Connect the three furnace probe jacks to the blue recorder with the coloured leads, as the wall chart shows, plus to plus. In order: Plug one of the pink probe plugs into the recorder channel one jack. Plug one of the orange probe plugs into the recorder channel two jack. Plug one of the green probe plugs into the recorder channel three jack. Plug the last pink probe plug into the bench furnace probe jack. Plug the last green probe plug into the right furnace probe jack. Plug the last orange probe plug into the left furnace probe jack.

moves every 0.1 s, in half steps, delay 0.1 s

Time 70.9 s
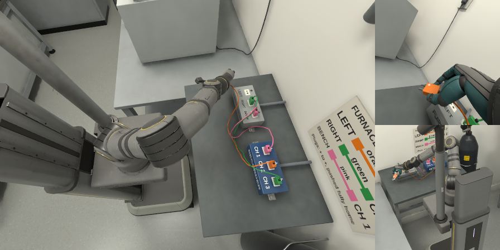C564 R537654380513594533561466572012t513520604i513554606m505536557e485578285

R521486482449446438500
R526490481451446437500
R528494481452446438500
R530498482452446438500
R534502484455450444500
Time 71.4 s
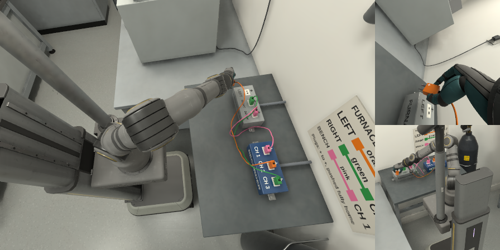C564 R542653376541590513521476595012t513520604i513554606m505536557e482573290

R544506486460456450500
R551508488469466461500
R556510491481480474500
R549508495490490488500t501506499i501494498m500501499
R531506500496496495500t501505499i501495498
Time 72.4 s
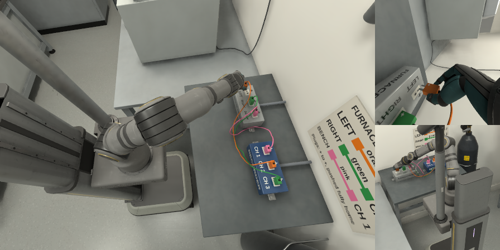C564 R554654374564576507491498600013t513520604i513554606m505537556e486576293

R524502498497496500500
R531508497497494500500
R529512497
R517514496497496500500
R509514498
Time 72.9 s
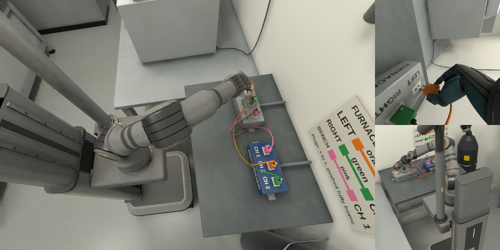C564 R559655373564576508488500599013t513520604i513554606m505537556e488579292

R503512500
R502514499500500500500
R502514499
R500512497
R499508498
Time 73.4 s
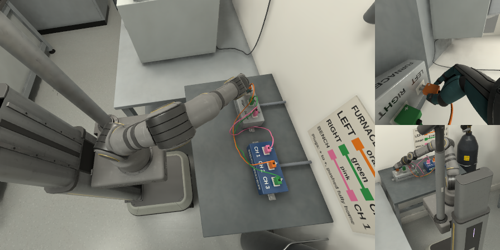C564 R559658373564576508488500599013t513520604i513554606m505537556e490582293

hold
Rt501506499i501494498
R502502499t501507499i501493498m500500499
Rt501508498i501492497
Rt501509498i501491497m500500498
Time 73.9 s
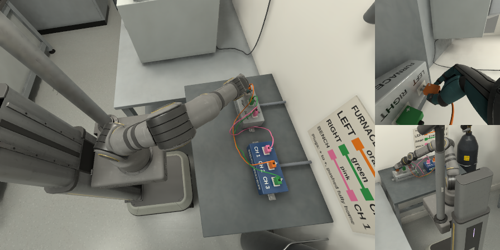C564 R559659373564576508488500599012t512520604i513554605m505537555e490582293

R502504499t502519494i503482493m500500499
R500506497503500500500t504531488i506471486
R502510496504500502500t505537482i508465480
R502514496506500500500m500500499
R500518497506500500500
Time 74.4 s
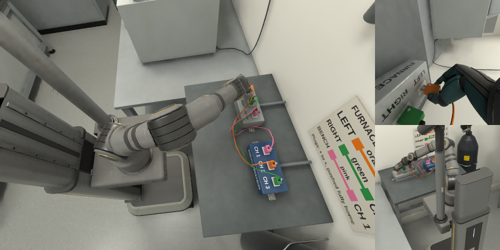C564 R559660373564576509488499599010t512523604i513553605m505537554e491583291

R502520499506500500500i508464479
R500520497504500502500
R502522499
R502522499
R502520499
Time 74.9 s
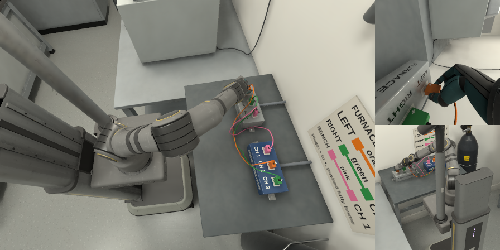C564 R559662373564576511488496599009t511524603i513554605m506537553e492585290

R502510499
R502504499496498501500
R500498500493498501500
R500494500493500501500
R500494500493500501500
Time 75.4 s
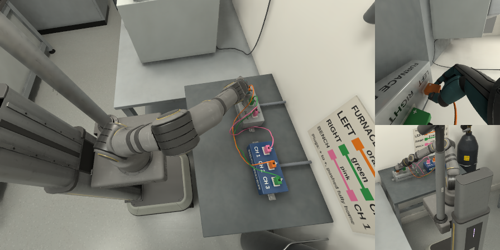C564 R559662373564576509488499599009t512523604i513554605m506537553e492584291

hold
Rt505529488i506468484m500501499
Rt504522492i505475489m500501498
Rt503516495i503481493
hold
Rt502513497i503486496
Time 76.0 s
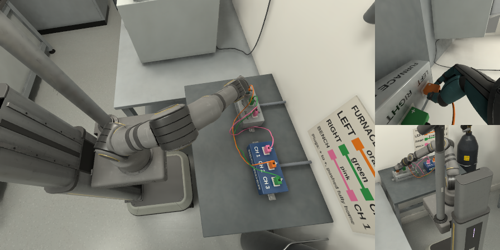C564 R559661373564577508488500599011t513522604i513554605m506538552e491583292

R500500497t501505499i501495499
R500504497t500500499i500501500
Rt500499500i499501500
R499498498t500499500i500501500
R487476498t500498500i500502500
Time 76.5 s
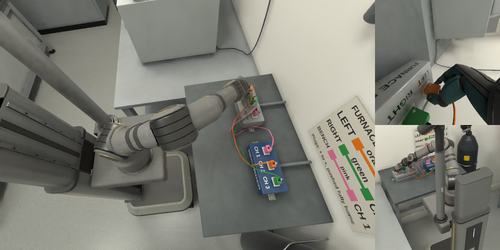C564 R559662373564577508488500599014t513520604i512556606m506538551e491583292

R475448495t500495500i500505500m500499502
R455416494t500491500i500511499m500499505
R440394491t500488500i500514499m500500506
R423378490i500510500m500500506
R411370489i500505500m500500505
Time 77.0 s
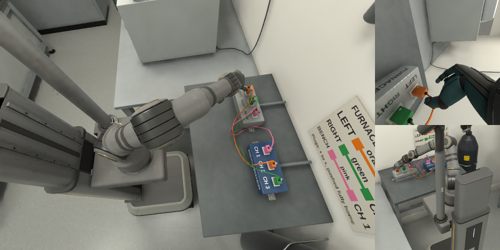C564 R551646372564576508488500599032t513509604i513570605m506537557e480572290

R406378489m500499504e379428485
R410394488m500499503e382442488
R423418490
R439440494
R462464496
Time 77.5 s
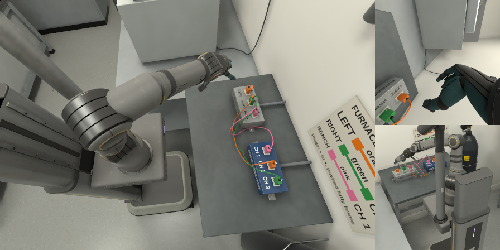C564 R534626370564576508488500599035t513506604i512571605m506536562e459561287

hold
hold
hold
hold
hold
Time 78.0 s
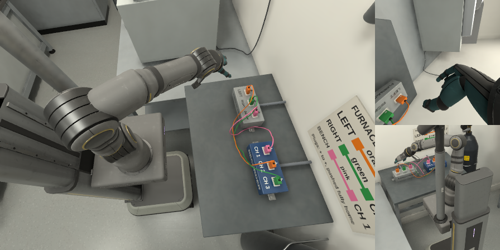C564 R532624370564577508488501599035t513506604i512571605m506536562e456560287

hold
hold
hold
hold
hold
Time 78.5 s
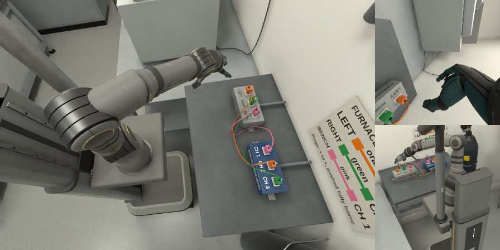C564 R532624370564577508488500599035t513506604i512571605m506536562e456560287

done
